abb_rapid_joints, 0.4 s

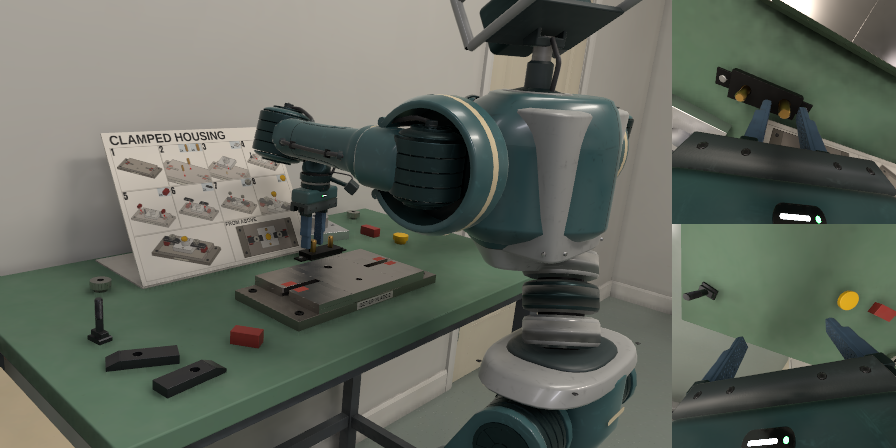R joints 105 83 -99 119 -86 94 -91, 363 -373 131, 0 0 -100, 80 60 0, 110. L joints 90 -1 -103 60 -83 79 -110, 522 -41 38, -1 0 -100, -17 99 0, 36. Torso joints 379. Base. Camera -401 874 431, 66 -71 -26, -72 -69 7
T_ROB_R: MoveAbsJ [104.7,82.6,-99.0,118.7,-85.6,93.8,-91.1], vmax, fine, tool0;
T_ROB_R: g_MoveTo 110.0;
T_ROB_L: MoveAbsJ [90.4,-1.1,-103.4,59.9,-82.6,78.9,-110.0], vmax, fine, tool0;
T_ROB_L: g_MoveTo 36.4;
Set_torso [379.4];
Set_base [0.0,0.0,0.0];

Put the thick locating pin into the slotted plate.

T_ROB_L: MoveAbsJ [90.5,-1.1,-103.5,60.1,-82.9,78.8,-109.7], vmax, fine, tool0;
T_ROB_L: g_MoveTo 0.4;
